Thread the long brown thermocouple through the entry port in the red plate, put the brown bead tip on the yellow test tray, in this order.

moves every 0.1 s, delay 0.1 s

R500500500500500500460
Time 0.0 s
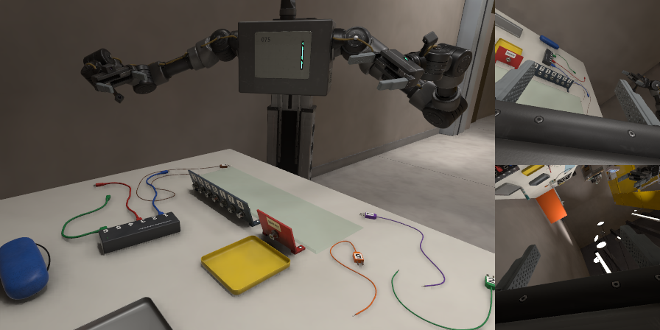C520 R409527510574507433566476571110e387533613 L570515455407507463464456582110e662549519

R502501498505500497460
R505502496512500493460
R507503493520500489460
R508504492528500485460
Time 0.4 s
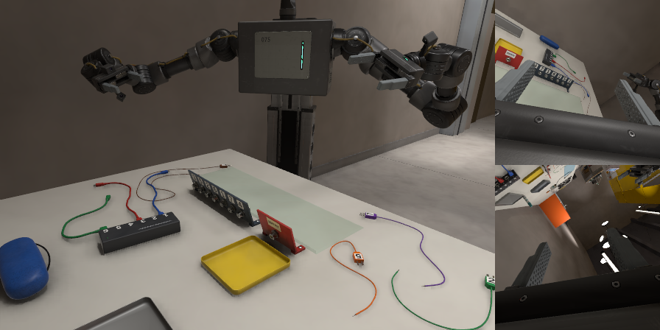C520 R410527508575509434564463568071e387533612 L569515455407507463464456582110e662549519

R509505492533500482460
R510505492534500481460e496487479
R510505491535500481460e495481481
R511505491535500481500e496480480
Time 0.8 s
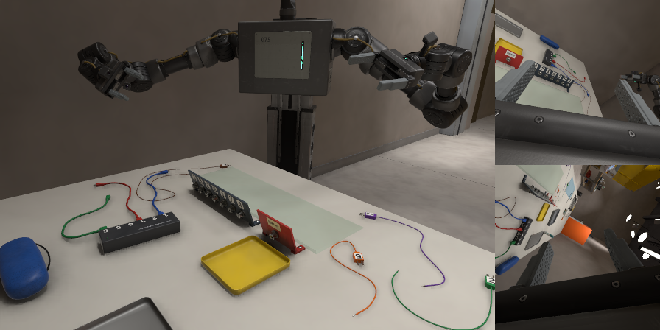C520 R414530505579518442547421539065e387530603 L569515455407507463464456582110e662549519

R512506491535500482460e498481479
R512507490535501482471e499484478
R511508489537504485500e500484480
R512509488538506489500e500482481
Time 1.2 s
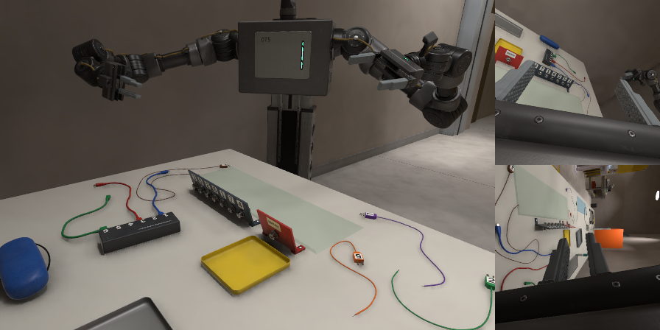C520 R419532500585523452522403491017e385522594 L570515455407507463464456582110e662549519

R512510488538508492500e500482480
R512511489538509493500e502482478
R512512489539509494500e503477475
R512512489539508495500e507473471
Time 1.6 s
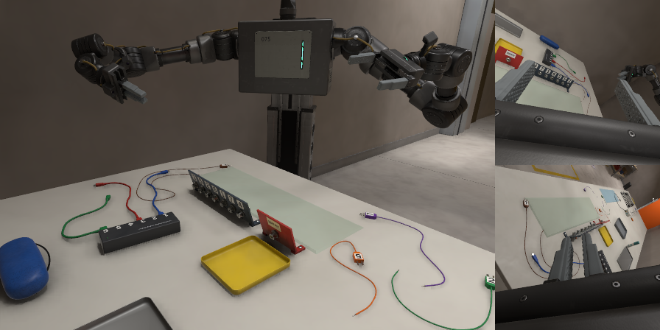C520 R424537495584538460506422438014e386514585 L570515455407507463464456582110e662549520

R512512489538509495500e508474469
R512513488539510495500e512473466
R511514489537513497500e511480471
R511515488535517501500e510487479
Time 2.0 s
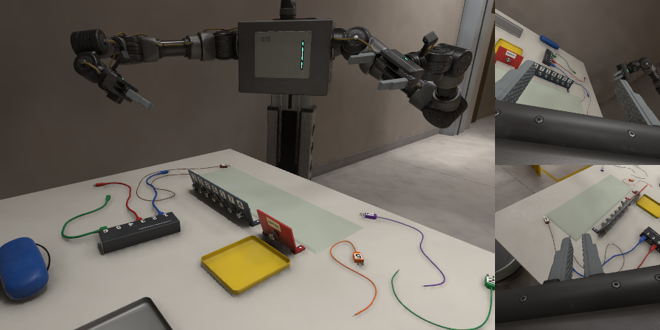C520 R429543490583550474489469406014e390503572 L570515455407507463464456582110e662549520

R510517488534521505500e510492483
R509518489533523507500e510493483
R508518490532524508500e510491481
R508518490531524508500e514487478
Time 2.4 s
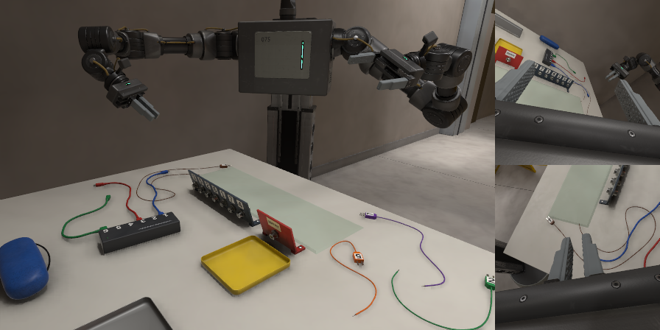C520 R433550485572567479460515410014e394499563 L569515455407507463464456582110e662549519

R507519491531524508500e519484473
R506519492530524508500e523482471
R506519493528527509500e521487475
R505519493524530510500e514493483
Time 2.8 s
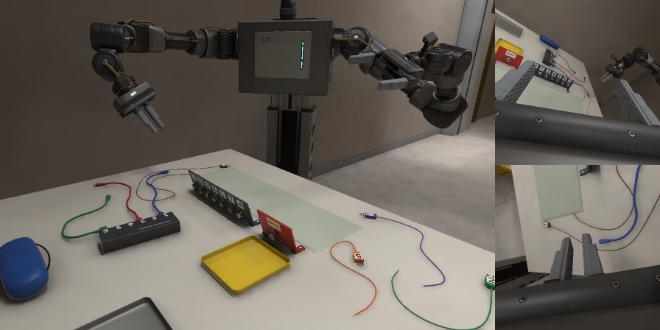C520 R436558481557581490429543444014e402492552 L570515455407507463464456582110e662549520

R504520492518533512500
R502520492514535513500
R501520494512536514500
R500520495511536514500e510499490
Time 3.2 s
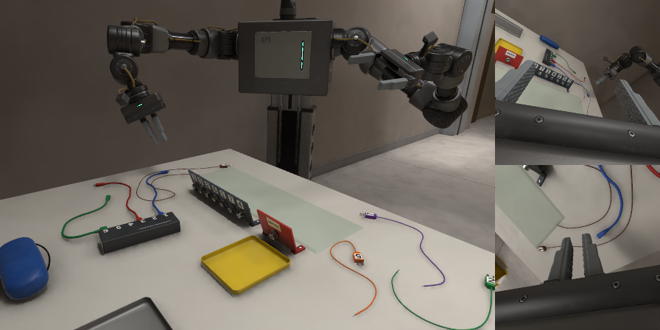C520 R437567478537592489407537497014e406493547 L569515455407507463464456582110e662549519

R500519495511535514500e516498484
R500518497511534513500e522496480
R500518499509529511500e522498481
R499517499506522509500
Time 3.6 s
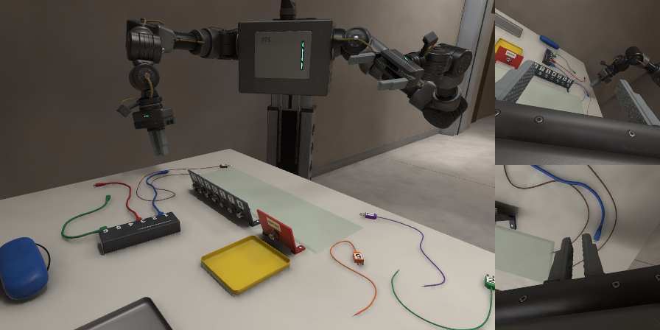C520 R437575476513599493414515548014e413493540 L570515455407507463464456582110e662549519

R499517500505516507500
R499517500504512505500
R500515500503510504500
R500514501502508503500
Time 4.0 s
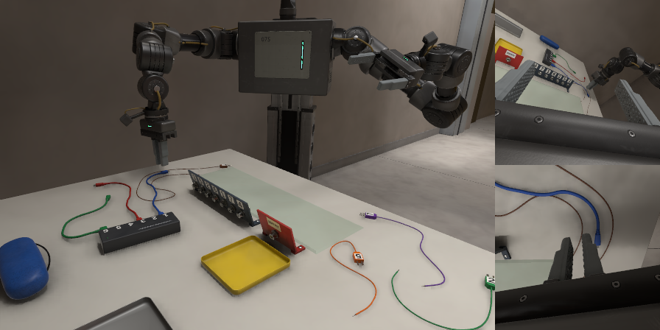C520 R437582476502600498426503568014e420495534 L570515455407507463464456582110e662549520

R500509500501504502500
hold
R500501500
hold
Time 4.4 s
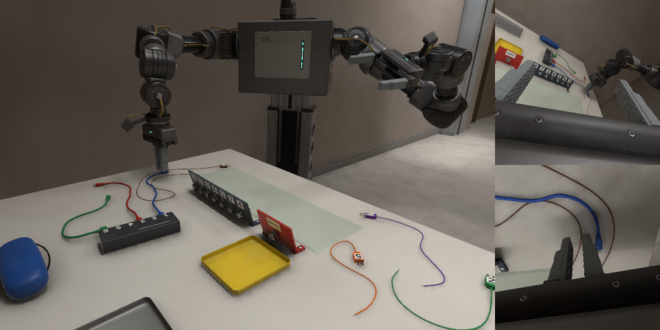C520 R437586476500600500430500572014e423498532 L570515455407507463464456582110e662549520

hold
R500501500
R499503500
R498505501
R497505501
R497505500
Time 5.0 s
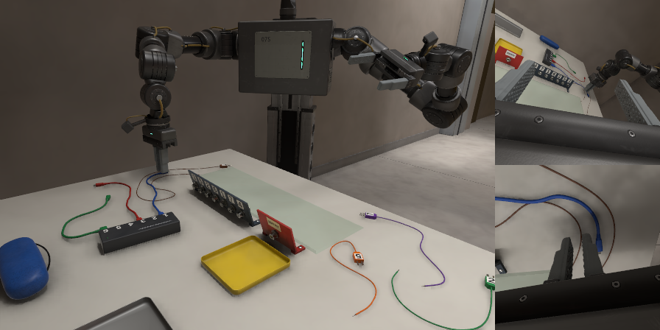C520 R437587476500600500430500571014e423499532 L570515455407507463464456582110e662549520

R498505500
R499505500501501500500
R499505501
R500505501500500500500
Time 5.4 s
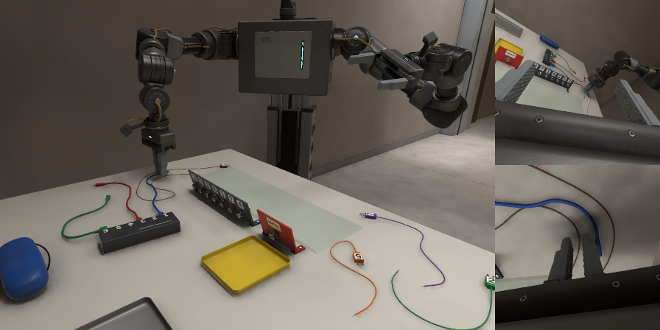C520 R436589476500600500430500572014e423500532 L570515455407507463464456582110e662549520

R500505500
R500505500
R500505500
R500505500
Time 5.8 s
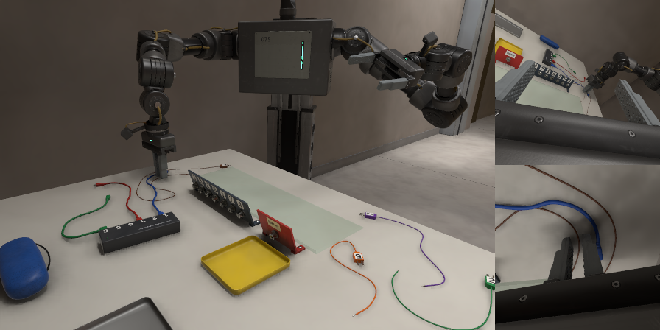C520 R436591477500600500430500572014e423502532 L570515455407507463464456582110e662549520

R500500500
hold
hold
hold
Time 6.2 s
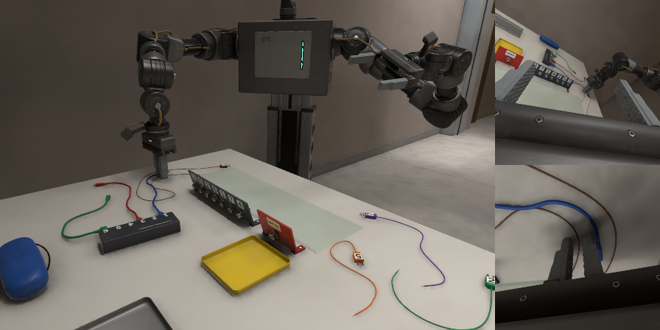C520 R436592477500600500430500572014e423502532 L570515455407507463464456582110e662549520

hold
hold
R500500500500500500486
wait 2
R499500500
hold
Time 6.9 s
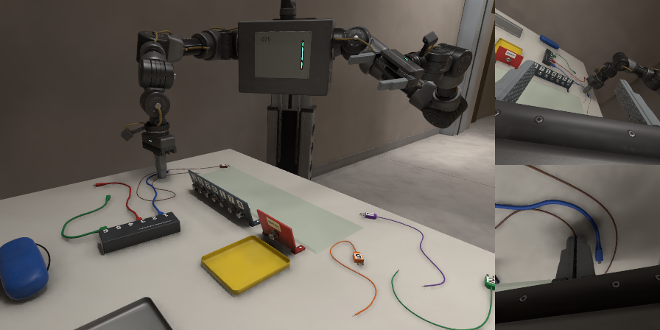C520 R436592477500600500430500572001e423502532 L570515455407507463464456582110e662549520

hold
R500500500
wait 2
R498488501498496500500
R495475502497492500500
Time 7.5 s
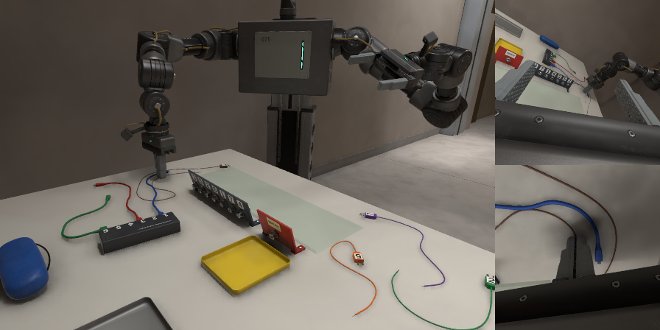C520 R436592477500600500430500572001e423502532 L570515455407507463464456582110e662549520

R493466503496489500500
R492463504495488500500e482471515
R492463504495489501500e485466515
R492462504496489502500e487469515
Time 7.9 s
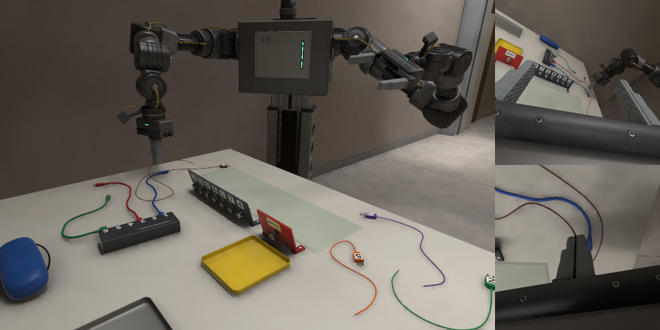C520 R433579478500600494421504561001e416493537 L570515455407507463464456582110e662549520

R492462504496490503500e490471514
R491462504496490503500e493465515
R491463505496491504500
R492463505496492504500
